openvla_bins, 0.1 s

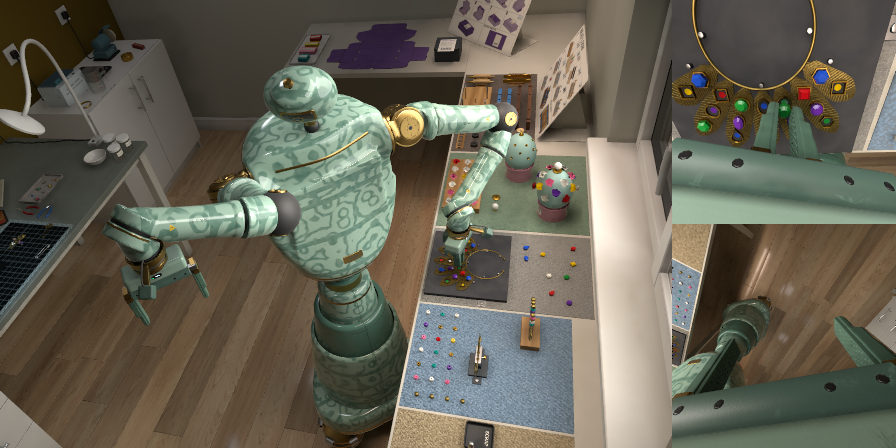R -313 156 1106, 16 71 68, -89 41 -21, 110. L 382 112 1767, 16 71 68, -50 66 -57, 14. Base. Camera 1397, -16 -71 -68

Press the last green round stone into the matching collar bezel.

128 128 128 128 128 128 255 128 131 131 128 128 128 0 128 128 128
